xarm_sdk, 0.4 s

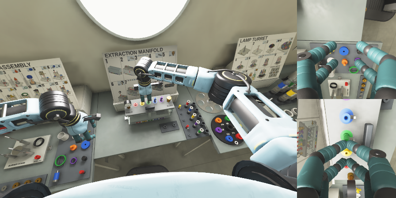R 497 -20 186, 0 0 -100, -99 -11 0, 0, tips 19 -5 131, 19 6 131, -19 5 131, -19 -6 131. L 316 244 220, 1 0 -100, -99 -12 0, 32, tips 19 24 131, 19 -24 131, -19 -24 131, -19 23 131. Base. Head -5 55. Camera 124 -5 717, 57 -5 -82, -9 -100 0
right.set_servo_cartesian([497.4, -20.2, 186.4, -179.8, -0.3, -83.9])
right.set_gripper_position(0)
right.move_thumb(18.7, -5.3, 131.1)
right.move_index(18.6, 6.0, 131.5)
right.move_middle(-18.6, 5.4, 131.3)
right.move_ring(-18.6, -6.1, 131.3)
left.set_servo_cartesian([316.0, 244.0, 220.3, -179.7, -0.2, -82.9])
left.set_gripper_position(242)
left.move_thumb(19.1, 23.9, 131.1)
left.move_index(18.6, -24.1, 131.1)
left.move_middle(-18.6, -23.6, 130.8)
left.move_ring(-18.6, 23.5, 130.7)
base.move(0.0, 0.0, 0.0)
head.move(-5.1, 55.1)

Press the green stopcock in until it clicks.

right.set_servo_cartesian([497.1, -21.0, 172.4, -180.1, -0.2, -83.9])
right.move_thumb(18.7, 30.5, 101.6)
right.move_index(18.6, -41.2, 81.9)
right.move_middle(-18.6, -41.1, 81.9)
right.move_ring(-18.6, 39.9, 82.9)
left.set_servo_cartesian([316.7, 244.1, 219.9, -179.8, -0.2, -82.9])
left.set_gripper_position(241)
left.move_index(18.6, -23.9, 131.1)
left.move_middle(-18.6, -23.2, 130.8)
left.move_ring(-18.6, 23.7, 130.7)
base.move(0.1, 0.0, 0.0)
head.move(-5.3, 55.0)
